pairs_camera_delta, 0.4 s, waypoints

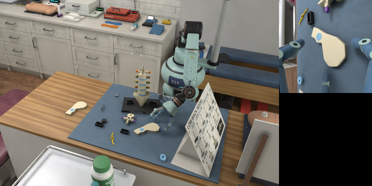R 93 164 1516, -73 68 10, 56 51 65, 105, tips 0 -56 147, 54 34 146, -54 32 146. Base. Camera 1054, 3 -82 -57

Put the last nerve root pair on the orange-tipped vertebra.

position x=+18 y=-18 z=-3 rotation rx=+0.1 ry=+0.2 rz=+0.1 grip=-9 thumb thumb_x=+0 thumb_y=+0 thumb_z=+0 index index_x=-6 index_y=-6 index_z=+1 middle middle_x=+6 middle_y=-4 middle_z=+0 | base forward=+0 left=+0 turn_left=+0.0
